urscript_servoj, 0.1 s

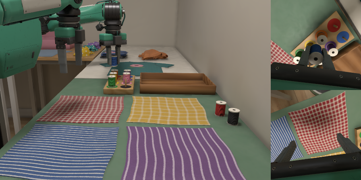R joints 99 53 -83 125 -78 98 -107, 452 -215 156, 0 0 -100, 0 100 0, 110. L joints 101 33 -94 111 99 -88 34, 512 91 114, 0 0 -100, 70 71 0, 30. Torso joints 487. Base. Camera 789 -974 321, -16 94 -29, 99 17 1
servoj([1.7207, 0.9285, -1.4470, 2.1792, -1.3575, 1.7163, -1.8695]) # right
rq_move(0) # right
servoj([1.7609, 0.5720, -1.6418, 1.9405, 1.7265, -1.5379, 0.5851]) # left
rq_move(185) # left
set_torso([0.487])
set_base([0.000, 0.000, 0.0000])

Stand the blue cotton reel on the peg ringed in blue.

servoj([1.7559, 0.6327, -1.6403, 1.9234, 1.7181, -1.5531, 0.5100]) # left
rq_move(199) # left
